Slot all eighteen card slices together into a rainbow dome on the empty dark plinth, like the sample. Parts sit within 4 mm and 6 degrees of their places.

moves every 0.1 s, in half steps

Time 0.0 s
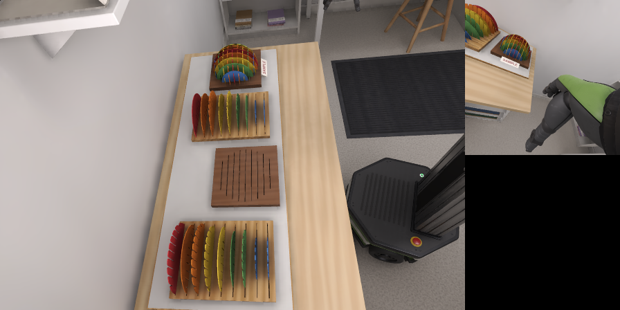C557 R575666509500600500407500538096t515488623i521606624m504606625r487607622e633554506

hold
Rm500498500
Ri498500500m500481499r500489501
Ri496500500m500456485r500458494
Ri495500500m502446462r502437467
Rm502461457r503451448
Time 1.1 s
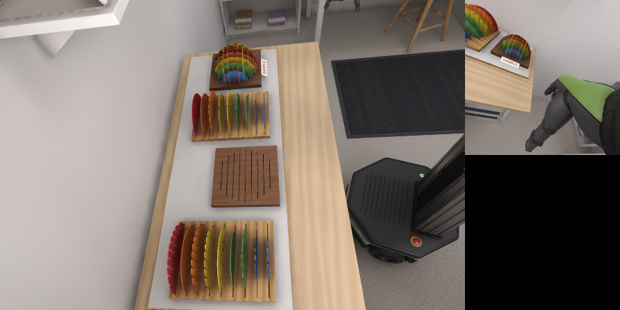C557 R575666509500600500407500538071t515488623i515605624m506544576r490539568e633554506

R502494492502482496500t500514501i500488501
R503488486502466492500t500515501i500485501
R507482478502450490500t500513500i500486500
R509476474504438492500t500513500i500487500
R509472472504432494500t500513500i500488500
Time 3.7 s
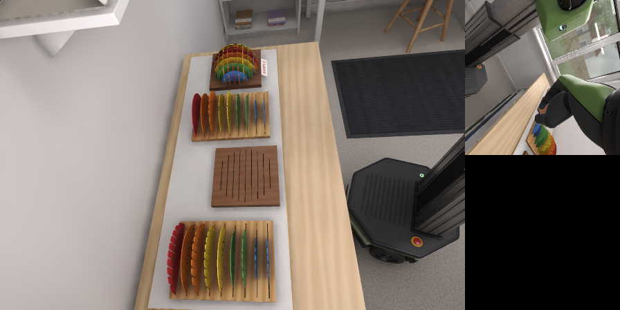C557 R584628485453586481518488402004t515533625i516561625m506544575r490540566e655547507

R500498496 B484499544
B481499556
R502498496 B478499565
R500500498 B475498571
B474498573
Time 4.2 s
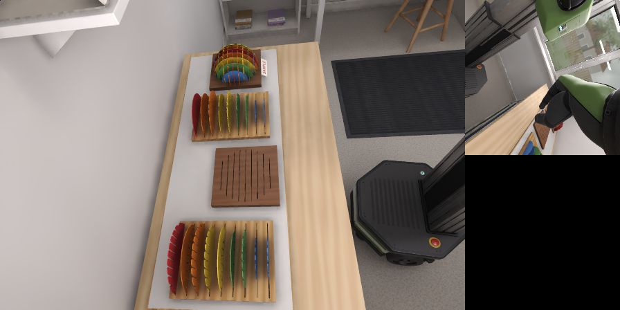C557 R576628466458586472537488408004t515533625i516561625m506544575r490540566e640547500

B474498572
B476498568
B478499562
B481499552
B485499541
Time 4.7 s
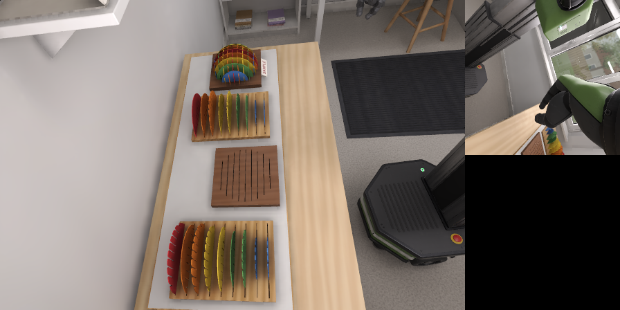C557 R571628439466586462559488420004t515533625i516561625m506544575r490540566e624546489

B491499528
B496500513
R496500502 B503500507
B512500513
B522500526
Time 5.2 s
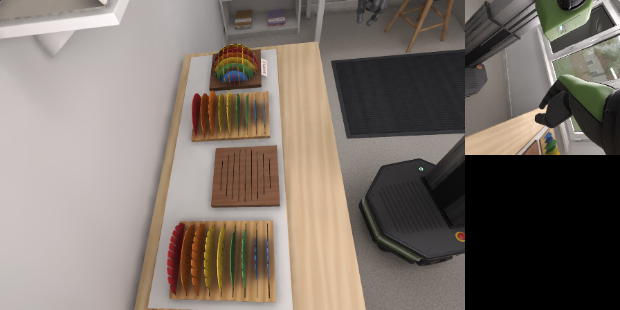C557 R569628431469586460565488425004t515533625i516561625m506544575r490540566e618546485

R494504496 B531501539
B539502550
B546502558
R498500496 B553503563
B558504570
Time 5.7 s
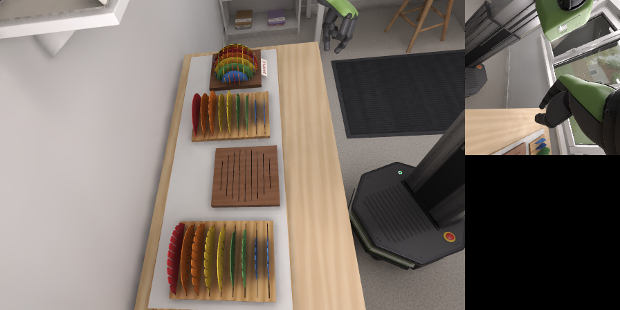C557 R543628407476586455576488436004t515533625i516561625m506544575r490540566e579547466

B562504576
B565505578
B566505579
B565505579
B563505575
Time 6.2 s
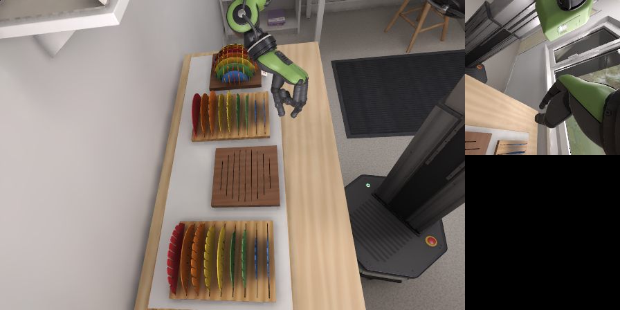C557 R508629356490586450591488461004t515533625i516561625m506544575r490540566e526546422

B560504571
B555504564
B549503558
B542503549
B534502539
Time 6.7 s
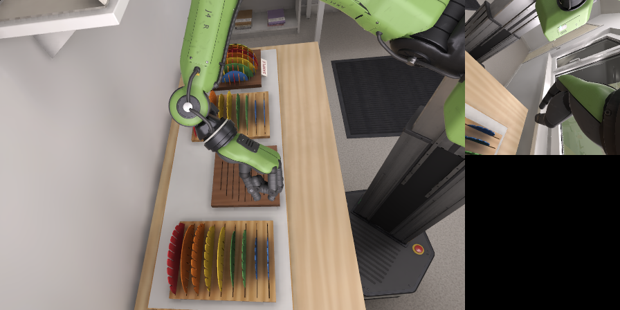C557 R491629301504586450598488486004t515533625i516561625m506544575r490540566e493546376

B524501528
B514501516
hold
R502498506
hold
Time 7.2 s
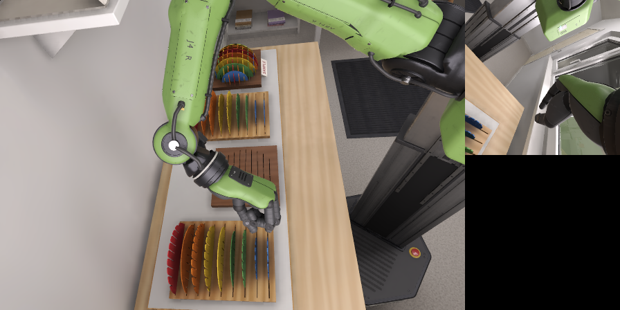C557 R489628290506586450599488492004t515533625i516561625m506544575r490540566e487546364

hold
hold
hold
hold
R502498502
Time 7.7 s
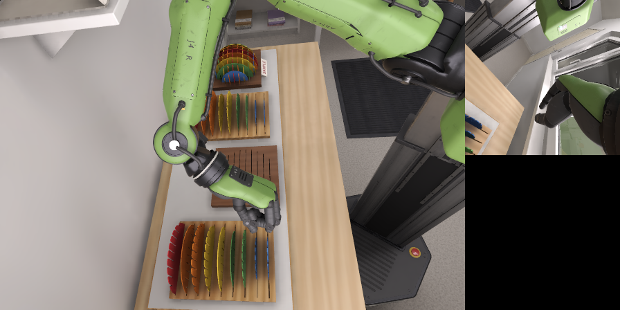C557 R489629289506586450599488492004t515533625i516561625m506544575r490540566e487547364

hold
hold
hold
R500508500e500508500
R500518500e500518500
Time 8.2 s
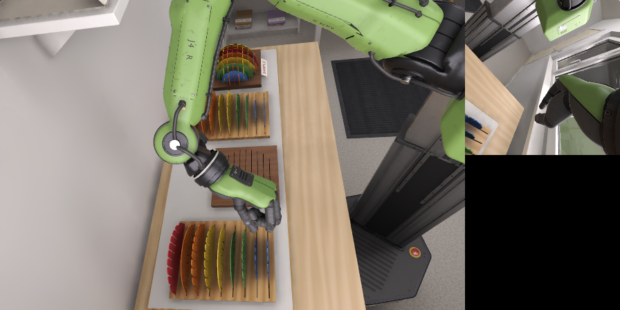C557 R489629290506586450599488492004t515533625i516561625m506544575r490540566e487547364

R500530500e500530500
R500540500e500538500
R500550498e498544498
R500550498e498546498
R500548500e500546500
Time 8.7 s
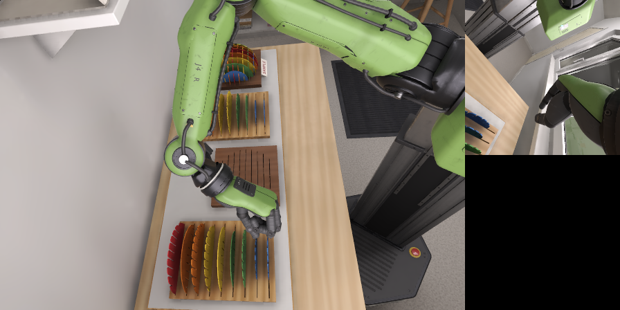C557 R489639290506586450599488492004t515533625i516561625m506544575r490540566e487558364

R500546500e500546500
R502544498e500544500
R500546498e500544500
R500546498e500544500
R500546498e500546500
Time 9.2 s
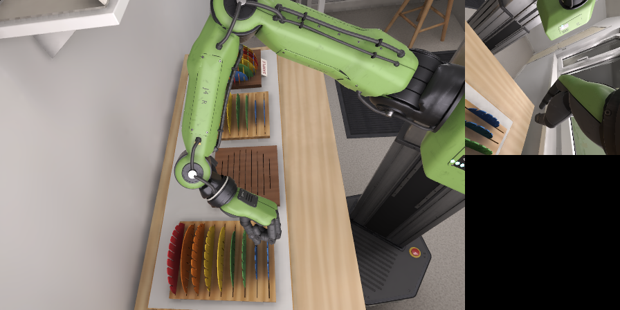C557 R489653290506586450599488492004t515533625i516561625m506544575r490540566e487570364

R500544500e500544500
R500544500e500544500
R500546498e500544500
R502546498e500544500
R502544498e500544500
